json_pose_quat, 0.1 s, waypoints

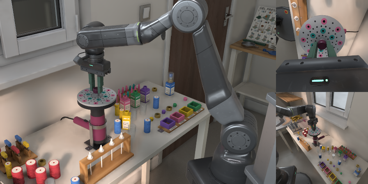R 405 433 264, 0 0 -100, 73 68 0, 27. Base. Camera -715 583 831, 85 -24 -46, -26 -96 2
{"arm": {"position": [0.405, 0.433, 0.264], "rotation": [0.001, -0.398, -0.917, 0.000], "gripper": 0.027}, "base": [0.000, 0.000, 0.000]}

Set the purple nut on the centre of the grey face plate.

{"arm": {"position": [0.405, 0.432, 0.265], "rotation": [0.000, -0.685, -0.728, 0.001], "gripper": 0.024}}
